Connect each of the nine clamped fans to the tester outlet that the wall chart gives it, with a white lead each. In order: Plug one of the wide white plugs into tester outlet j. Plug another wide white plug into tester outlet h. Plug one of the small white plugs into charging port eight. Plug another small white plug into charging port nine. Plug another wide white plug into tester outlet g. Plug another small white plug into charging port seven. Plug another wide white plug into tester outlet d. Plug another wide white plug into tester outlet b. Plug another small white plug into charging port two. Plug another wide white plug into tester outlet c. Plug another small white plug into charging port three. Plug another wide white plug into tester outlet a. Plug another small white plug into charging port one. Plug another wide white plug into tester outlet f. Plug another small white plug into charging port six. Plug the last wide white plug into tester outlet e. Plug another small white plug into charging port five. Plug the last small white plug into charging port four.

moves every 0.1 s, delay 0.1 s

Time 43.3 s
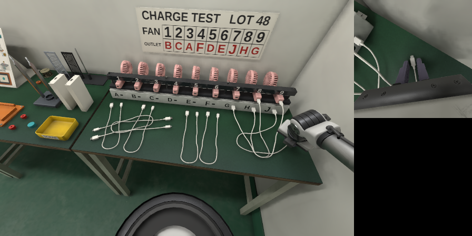C549 R617637339540587530559501419021e587560236

R500503500e500500501
hold
R500503500500500501479
hold
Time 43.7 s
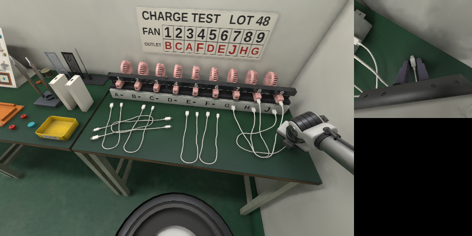C549 R617638340540586530559501419021e587560236

hold
hold
R499503501500500500500
hold
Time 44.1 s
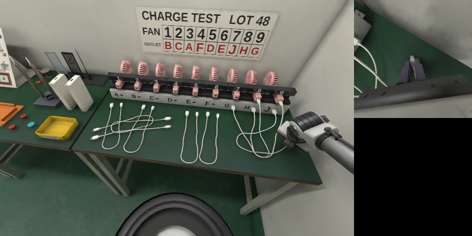C549 R617638339540586530559501419011e587560236

hold
hold
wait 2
R499491501
R498478502
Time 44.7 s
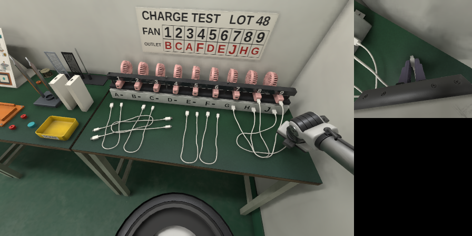C549 R617638339540586530559501419011e587560236

R496461504500498500500e495478498
R489453508500495500500e493473499
R475456518500489500500e494477504
R462466528500483500500e497485510
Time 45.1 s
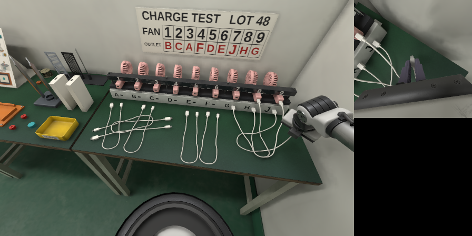C549 R613621342539586533563501422011e585553235

R453480535500478500500e500493517
R449492537500476500500e503502522
R447500538500476500500e504506526
R446502537500476501500e504508528
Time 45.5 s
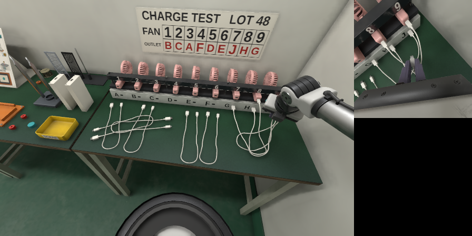C549 R593614357527586543584501446011e585549242

R448503536500477501500e503508530
R453503534500479500500e501507532
R463503529500483500500
R474503523500488500500
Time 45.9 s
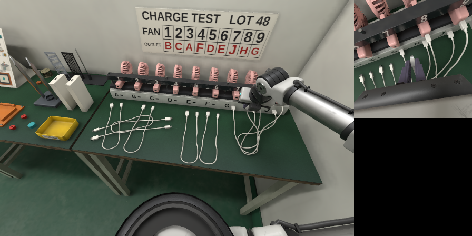C549 R572615372512587549597500476011e586552255

R486503516500493501500
R494503511
R498502506500499500500
R500501503
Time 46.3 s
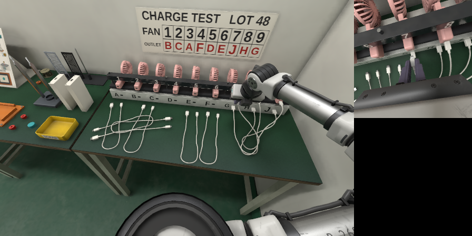C549 R567617378507587549599501485011e586555262

R501501502
hold
R500500500
hold
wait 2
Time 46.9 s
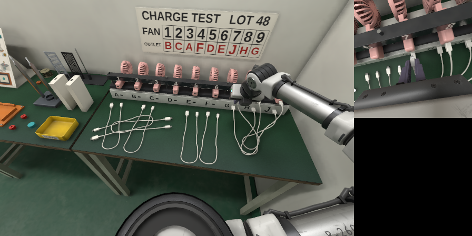C549 R567617379507587549599501485011e586555263

R501500504
R501500508
R501500510
R501500510501500500500e498499508
R501500510
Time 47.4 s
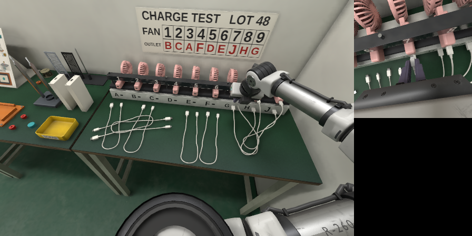C549 R567617381507587549599501485011e586556266

R501500511
R502500510
R501500506
R500500503
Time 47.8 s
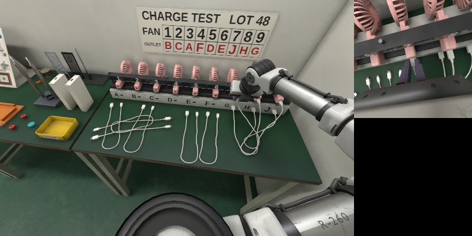C549 R567617384506587548599501485011e585556269

R500500499
hold
hold
hold
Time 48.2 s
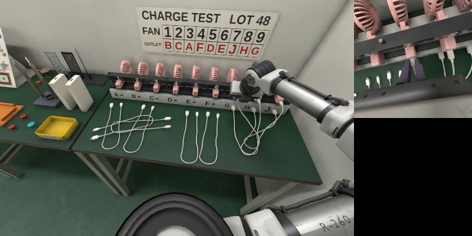C549 R567617383507586550599501485011e586556267

hold
R500500499500500500510
hold
R500499500
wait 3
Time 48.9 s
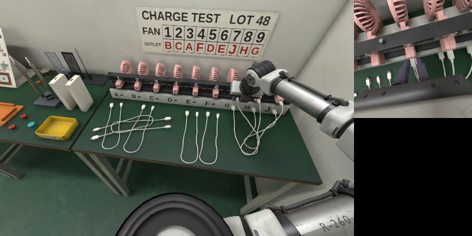C549 R567616383507586550599501485021e586556267

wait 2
R499490494
R496480488500501500500
R485474483500506500500e495476489
R471477482499512500504e495480496
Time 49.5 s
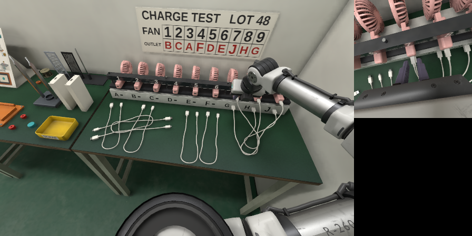C549 R567612381507586550599501484021e585554265

R457491487499518500500e497497514
R448507494500523500500
R444515498500525500500e487500548
R442516498500525500500e483508557
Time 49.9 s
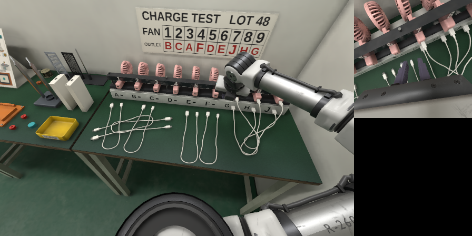C549 R550609375519587546592501461025e583550270

R442517498500526500500
R443517498500526500500
R443517497500526500500e461504562
R443517497500526500500e454504560
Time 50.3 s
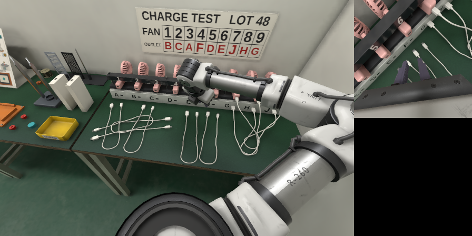C549 R526616374534587536571501430025e573552295

R443517497500526500500e447501556
R443517497500525500500e446505550
R447515497500523500500e451512541
R453513497500520500500e455514533
